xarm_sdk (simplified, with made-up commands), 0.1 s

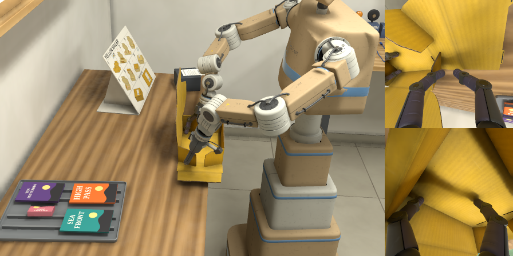R 434 -52 18, 27 17 -95, -54 84 0, 102, tips 0 -59 146, 0 59 146. L 475 167 59, 26 -39 -88, 43 86 -26, 16, tips 0 17 146, 0 -15 147. Base. Camera 597 1700 1048, -7 -87 -49, -100 7 3
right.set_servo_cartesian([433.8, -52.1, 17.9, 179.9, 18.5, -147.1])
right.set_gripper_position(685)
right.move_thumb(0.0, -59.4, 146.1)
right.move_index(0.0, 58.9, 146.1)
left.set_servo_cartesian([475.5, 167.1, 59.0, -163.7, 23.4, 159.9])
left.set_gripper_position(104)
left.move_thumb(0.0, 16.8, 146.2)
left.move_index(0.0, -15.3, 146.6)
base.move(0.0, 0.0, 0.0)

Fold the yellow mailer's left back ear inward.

right.set_servo_cartesian([431.5, -52.7, 5.5, 179.9, 18.0, -146.4])
right.set_gripper_position(587)
right.move_thumb(0.0, -51.3, 147.3)
right.move_index(0.0, 51.9, 148.1)
left.set_servo_cartesian([460.9, 146.1, 56.6, -164.0, 23.7, 162.3])
left.set_gripper_position(108)
left.move_thumb(0.0, 16.7, 146.3)
left.move_index(0.0, -15.7, 146.7)
